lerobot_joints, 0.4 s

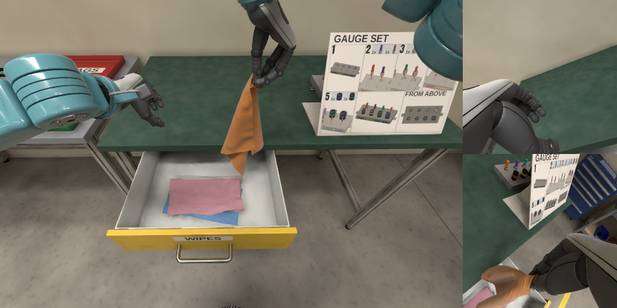R joints 122 3 -96 58 97 -113 133, 557 -57 1105, -5 28 -96, 15 -95 -28, 0, tips 14 45 124, 22 52 126, 4 45 122. L joints 80 51 -63 130 39 -85 91, 535 167 1033, 30 -29 -91, -94 -27 -22, 40, tips 15 -20 124, 21 -74 126, 4 -74 125. Torso joints 259. Base. Head 0 49. Camera 166 0 1311, 66 0 -75, 0 -100 0
{"right_j1.pos": 122.2, "right_j2.pos": 2.7, "right_j3.pos": -95.5, "right_j4.pos": 58.2, "right_j5.pos": 96.7, "right_j6.pos": -113.0, "right_j7.pos": 133.0, "right_grip.pos": 0, "right_thumb_x.pos": 14.5, "right_thumb_y.pos": 44.9, "right_thumb_z.pos": 124.4, "right_index_x.pos": 21.5, "right_index_y.pos": 52.1, "right_index_z.pos": 126.2, "right_middle_x.pos": 4.5, "right_middle_y.pos": 45.1, "right_middle_z.pos": 122.2, "left_j1.pos": 80.4, "left_j2.pos": 51.2, "left_j3.pos": -62.5, "left_j4.pos": 129.8, "left_j5.pos": 38.7, "left_j6.pos": -85.4, "left_j7.pos": 90.9, "left_grip.pos": 41, "left_thumb_x.pos": 15.0, "left_thumb_y.pos": -19.6, "left_thumb_z.pos": 124.3, "left_index_x.pos": 21.2, "left_index_y.pos": -74.3, "left_index_z.pos": 125.5, "left_middle_x.pos": 3.9, "left_middle_y.pos": -74.4, "left_middle_z.pos": 125.2, "t1.pos": 259.5, "forward.pos": 0.0, "left.pos": 0.0, "turn_left.pos": 0.0, "pan.pos": 0.0, "tilt.pos": 48.7}

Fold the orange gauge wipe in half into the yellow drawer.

{"right_j1.pos": 124.4, "right_j2.pos": -0.7, "right_j3.pos": -99.8, "right_j4.pos": 53.4, "right_j5.pos": 101.0, "right_j6.pos": -112.6, "right_j7.pos": 134.5, "right_grip.pos": 0, "right_thumb_x.pos": 18.6, "right_thumb_y.pos": 73.3, "right_thumb_z.pos": 109.8, "right_index_x.pos": 18.8, "right_index_y.pos": 29.0, "right_index_z.pos": 115.2, "right_middle_x.pos": 4.8, "right_middle_y.pos": 41.5, "right_middle_z.pos": 120.2, "left_j1.pos": 70.8, "left_j2.pos": 50.2, "left_j3.pos": -65.4, "left_j4.pos": 137.3, "left_j5.pos": 19.4, "left_j6.pos": -89.2, "left_j7.pos": 109.6, "left_grip.pos": 42, "left_thumb_x.pos": 15.1, "left_thumb_y.pos": -19.8, "left_thumb_z.pos": 124.4, "left_index_x.pos": 21.0, "left_index_y.pos": -74.0, "left_index_z.pos": 125.5, "left_middle_x.pos": 3.8, "left_middle_y.pos": -74.0, "left_middle_z.pos": 125.1, "t1.pos": 258.7, "forward.pos": -0.1, "left.pos": 0.0, "turn_left.pos": 0.0, "pan.pos": 0.0, "tilt.pos": 48.7}
